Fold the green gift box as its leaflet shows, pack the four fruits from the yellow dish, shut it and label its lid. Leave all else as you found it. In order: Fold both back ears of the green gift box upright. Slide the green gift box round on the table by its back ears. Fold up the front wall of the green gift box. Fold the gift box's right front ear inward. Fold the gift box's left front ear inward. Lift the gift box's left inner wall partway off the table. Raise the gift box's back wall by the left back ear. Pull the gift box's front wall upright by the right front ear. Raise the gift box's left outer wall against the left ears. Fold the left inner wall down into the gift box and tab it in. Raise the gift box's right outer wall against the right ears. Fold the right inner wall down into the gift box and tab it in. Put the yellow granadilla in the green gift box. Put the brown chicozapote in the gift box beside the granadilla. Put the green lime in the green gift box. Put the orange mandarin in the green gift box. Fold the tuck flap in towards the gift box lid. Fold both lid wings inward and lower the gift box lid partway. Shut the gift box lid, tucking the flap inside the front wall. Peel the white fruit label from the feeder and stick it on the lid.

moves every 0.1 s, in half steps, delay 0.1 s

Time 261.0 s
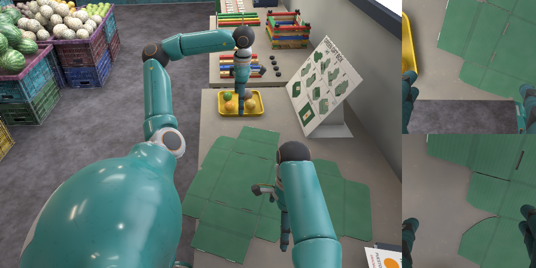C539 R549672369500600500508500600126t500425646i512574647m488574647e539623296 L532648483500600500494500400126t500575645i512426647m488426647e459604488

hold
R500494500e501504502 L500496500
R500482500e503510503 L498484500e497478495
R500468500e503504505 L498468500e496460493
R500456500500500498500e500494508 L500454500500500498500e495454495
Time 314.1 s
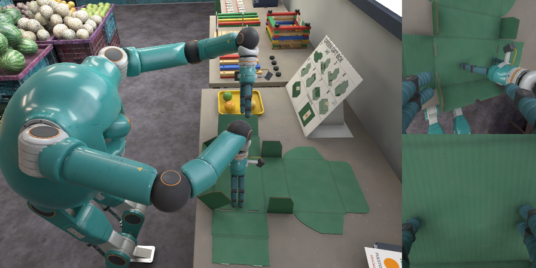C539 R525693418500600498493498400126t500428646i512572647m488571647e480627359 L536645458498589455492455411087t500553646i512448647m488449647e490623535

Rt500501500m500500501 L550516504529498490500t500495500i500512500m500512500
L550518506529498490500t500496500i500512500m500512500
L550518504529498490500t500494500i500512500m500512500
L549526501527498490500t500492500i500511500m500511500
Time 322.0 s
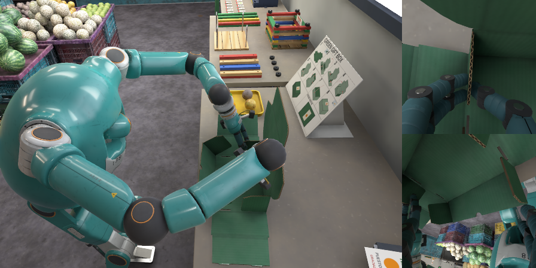C539 R519660405471576558426521436126t500425646i512574647m488574647e470624339 L535683460539592496492499400000t500507645i512493646m488492646e490633533

R498492481520526521500
R498494481520526519500e474514469
R500498484520526519500 L500508502501500502500
R499502485520526521500
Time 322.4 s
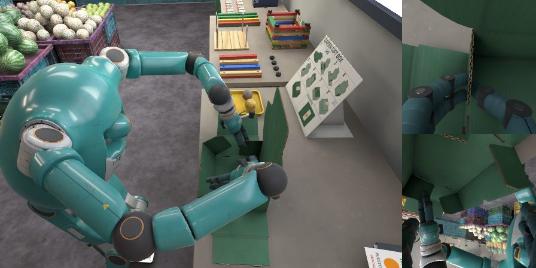C539 R518658401473562574413517454126t500425646i512574647m488574647e465628333 L535683460539592496492500400000t500507645i512493646m488492646e490633533

R499506485520526521500
R499508485520526521500
R498512489520524519500
R498518491520524519500
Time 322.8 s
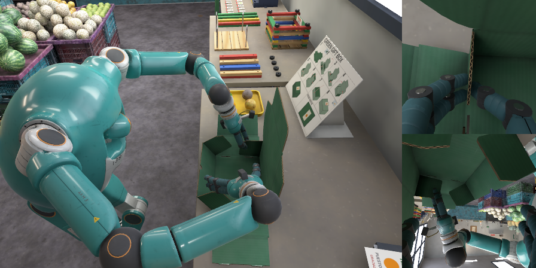C539 R518659398481547586404508474126t500425646i512574647m488574647e459633327 L535683460539592497492500400000t500507645i512493646m488492646e490633533

R498522491520526521500
R498524491520526521500
R499526494520526519500
R499528496520526519500
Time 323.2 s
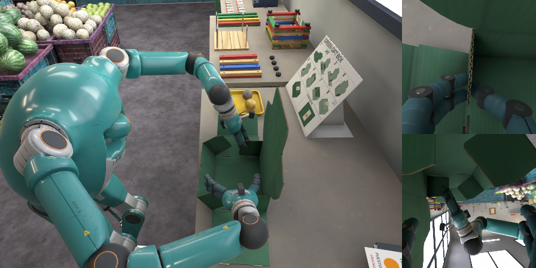C539 R518663397492531595400496493126t500425646i512574647m488574647e452640322 L535683460539592497492500400000t500507645i512493646m488492646e490633533

R497528495520526521500
R497526495518524519500
R499516498512514511500 Lm500514493
hold
